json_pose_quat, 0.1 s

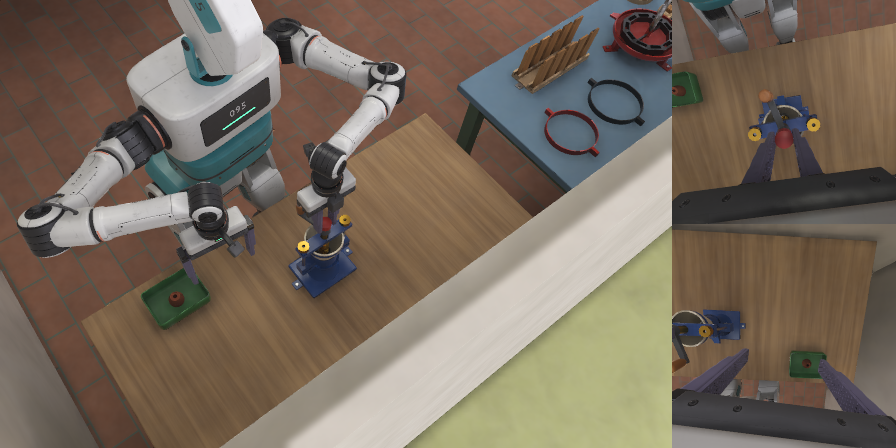R 375 -252 298, 0 0 -100, -22 -97 0, 128. L 441 4 253, 0 0 -100, 15 99 0, 31. Base. Camera 942 -532 1546, -32 37 -87, 70 71 4
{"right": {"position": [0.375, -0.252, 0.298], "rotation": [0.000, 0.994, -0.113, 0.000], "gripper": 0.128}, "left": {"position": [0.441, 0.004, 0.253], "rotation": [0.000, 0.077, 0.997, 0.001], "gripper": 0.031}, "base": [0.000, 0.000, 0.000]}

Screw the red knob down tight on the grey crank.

{"right": {"position": [0.376, -0.252, 0.298]}, "left": {"position": [0.442, 0.004, 0.253], "rotation": [0.000, 0.318, 0.948, 0.001], "gripper": 0.021}}
